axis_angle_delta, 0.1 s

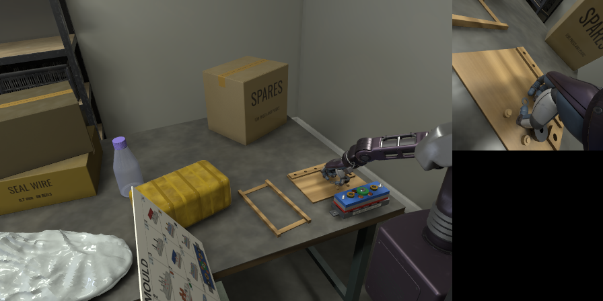R 599 -113 6, 0 0 -100, 88 47 0, 14, tips 14 21 90, 14 58 91, 5 36 62, -9 34 55, -18 33 50. Base. Camera -256 405 741, 84 -14 -52, -20 -98 -7

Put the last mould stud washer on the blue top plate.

position: 0.0 0.0 -0.1; gripper: 0.7; thumb: 0.0 0.5 0.0; index: 0.0 -0.5 0.0; middle: 0.0 0.0 -0.1; ring: 0.0 0.0 -0.1; little: 0.0 0.0 -0.1
base: 0.0 0.0 0.0
